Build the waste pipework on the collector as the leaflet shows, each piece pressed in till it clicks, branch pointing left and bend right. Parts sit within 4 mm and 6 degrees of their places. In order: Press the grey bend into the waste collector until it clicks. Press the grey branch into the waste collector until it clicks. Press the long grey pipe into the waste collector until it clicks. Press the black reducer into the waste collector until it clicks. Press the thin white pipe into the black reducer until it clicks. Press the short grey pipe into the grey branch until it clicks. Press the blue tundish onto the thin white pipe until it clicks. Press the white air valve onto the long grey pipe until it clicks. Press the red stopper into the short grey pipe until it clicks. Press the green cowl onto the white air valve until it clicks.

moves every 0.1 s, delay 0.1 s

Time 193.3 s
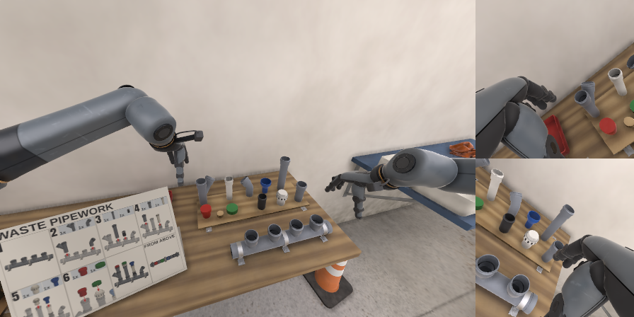C531 R587596345500600501479500598096t517487622i529606624m506607625r482607621e607511244 L456576358501600500521500402096t517513622i529394623m506393625r482393621e394541275 E488531

hold
R499500500
R496499502501500502500
R491497506503500505500
R485495510505500508500
R479493514507499512500
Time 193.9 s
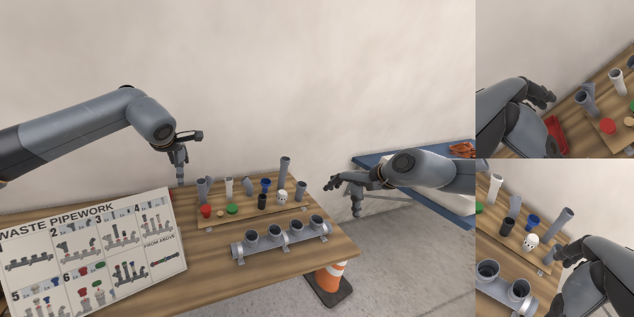C531 R584595347495600504479495598096t517487622i529606624m506607625r482607621e609514244 L456576358501600500521500402096t517513622i529394623m506393625r482393621e394541275 E488531

R474491517508500514500e512515505
R470488520509501516500e511516508
R467487522509501518500e513521511
R465486524508502518500
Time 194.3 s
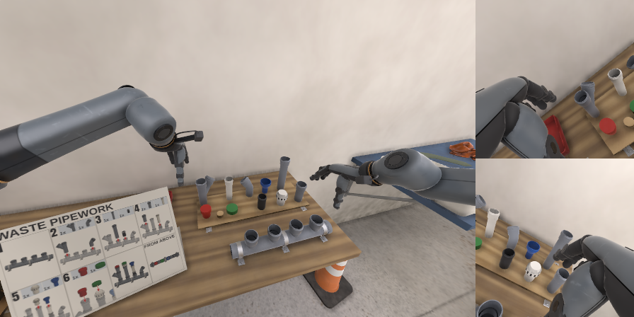C531 R571591356473595516482479596096t517487622i529606623m506607625r482607621e615522247 L456576358501600500521500402096t517513622i529394623m506393625r482393621e394541275 E488531

R464486525507504518500
R463488524506504517500
R464490522504504514500
R466492521501505510500e503516526
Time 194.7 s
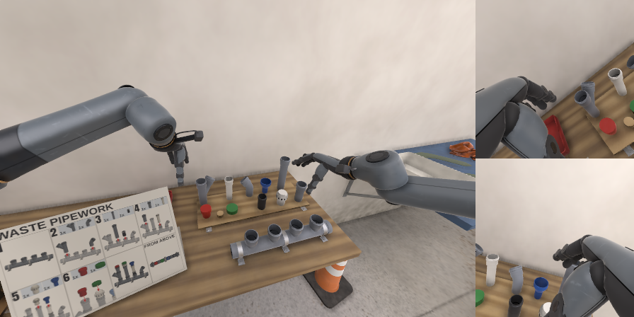C531 R554585367451583526494467594096t517487622i529606623m506607625r482607621e619532257 L456576358501600500521500402096t517513622i529394623m506393625r482393621e394541275 E488531

R471494520500505505500e500513525
R478495517499505499500e498509524
R487491516499506495500e495503518
R496489513499505491500e495498515
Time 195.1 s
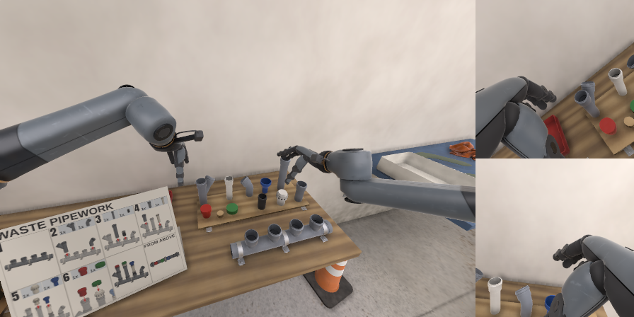C531 R543582375449581530503467594096t517487622i529606623m506607625r482607621e619536267 L456576358501600500521500402096t517513622i529394623m506393625r482393621e394541275 E488531

R501488510499504488500e495495511
R505488506497503487500
R505489501496501487500
R504491497495500486500
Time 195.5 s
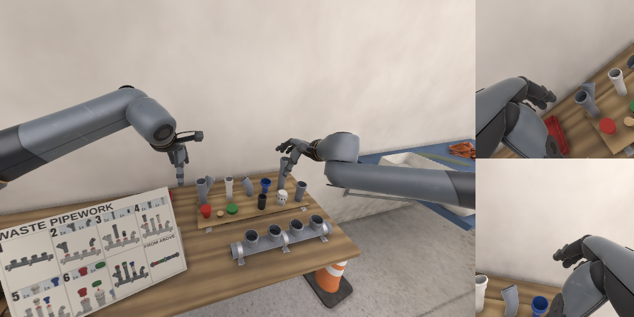C531 R545578379465589528503471596096t517487622i529606623m506607625r482607621e617534271 L456576358501600500521500402096t517513622i529394623m506393625r482393621e394541275 E488531

R503493493493498486500e495490504
R502494489492496487500e495489503
R502494486492495488500e496490501
R500495485492494489500e496491502
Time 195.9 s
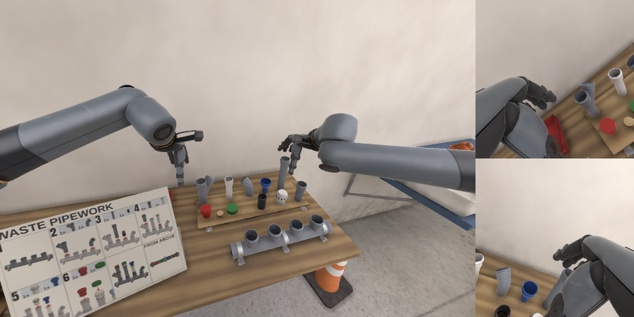C531 R547576375482597517494482598096t517487622i529606623m506607625r482607621e615530272 L456576358501600500521500402096t517513622i529394623m506393625r482393621e394541275 E488531

R500495485492494490500e496492502
R500496486493494491500e497493501
R500497488494495493500e497494501
R500498489495496495500
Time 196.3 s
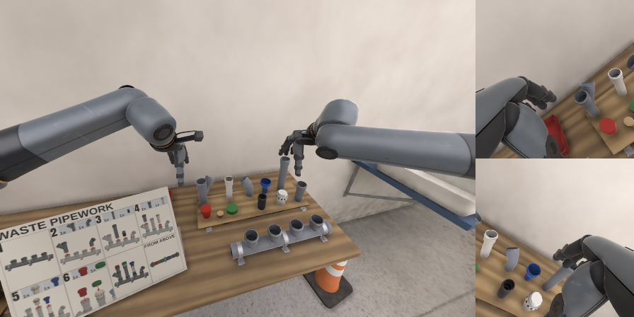C531 R547574368495600505483494598096t517487622i529606623m506607625r482607621e613527273 L456576358501600500521500402096t517513622i529394623m506393625r482393621e394541275 E488531

R499498492496497496500
R499498495498498498500
R500498498499499499500
hold
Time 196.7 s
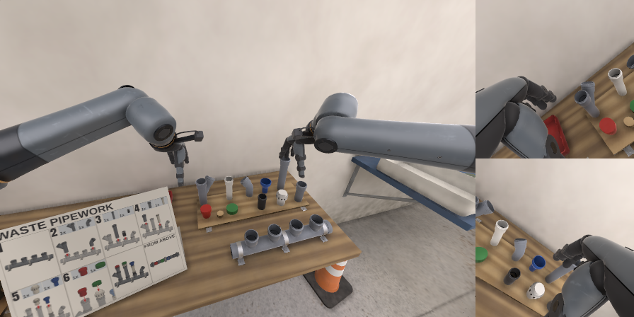C531 R547573365500600500479500598096t517487622i529606623m506607625r482607621e613526273 L456576358501600500521500402096t517513622i529394623m506393625r482393621e394541275 E488531

R500500500
hold
hold
B504500493
B513500477
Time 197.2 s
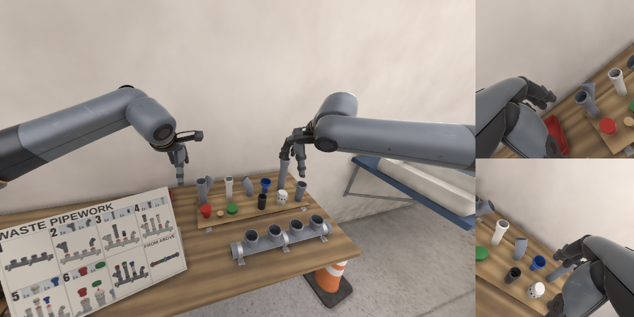C531 R547573365500600500479500598096t517487622i529606623m506607625r482607621e613526274 L456576358501600500521500402096t517513622i529394623m506393625r482393621e394541275 E488531

B522499461
R502503504 L502502505 B524499456
R503503504 B519499466
B509500485
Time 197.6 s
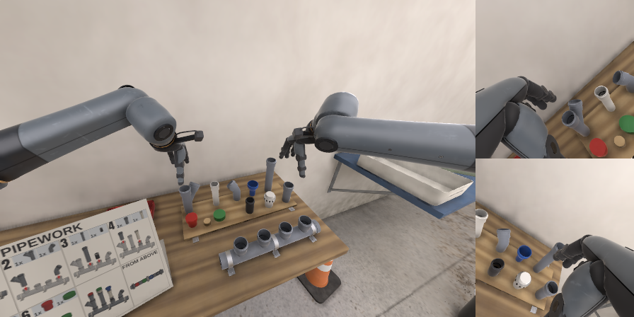C531 R547574364500600499479501598096t517487622i529606623m506607625r482607621e613526271 L456576358501600499521499402096t517513622i529394623m506393625r482393621e394541273 E488531

R498496495 L498497493
hold
L497498496
hold
